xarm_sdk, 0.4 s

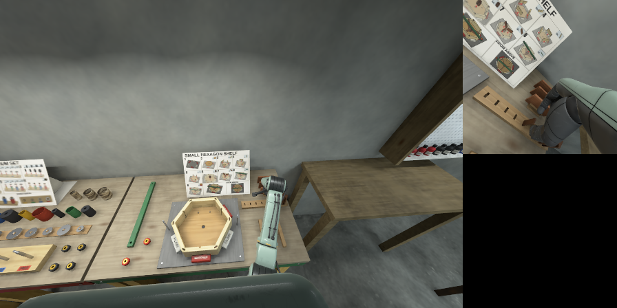R 281 574 125, 18 -8 -98, 4 100 -8, 17, tips 19 31 149, 20 81 150, 8 52 89, -13 48 79. Base. Head 86 42. Camera 36 84 902, 5 74 -67, 100 -7 0
arm.set_servo_cartesian([281.4, 574.5, 125.4, -175.5, 10.6, 178.8])
arm.set_gripper_position(124)
arm.move_thumb(19.4, 30.7, 148.8)
arm.move_index(20.3, 80.7, 149.8)
arm.move_middle(7.7, 52.3, 89.4)
arm.move_ring(-13.3, 48.4, 79.4)
base.move(0.0, 0.0, 0.0)
head.move(86.0, 42.0)

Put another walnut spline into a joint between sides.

arm.set_servo_cartesian([298.1, 583.1, 111.5, -176.0, 11.8, 178.7])
arm.set_gripper_position(81)
arm.move_thumb(19.9, 36.8, 147.8)
arm.move_index(20.8, 77.2, 149.3)
arm.move_middle(7.5, 52.4, 88.6)
arm.move_ring(-13.3, 48.4, 79.5)
base.move(0.1, 0.0, 0.0)
head.move(85.9, 42.0)
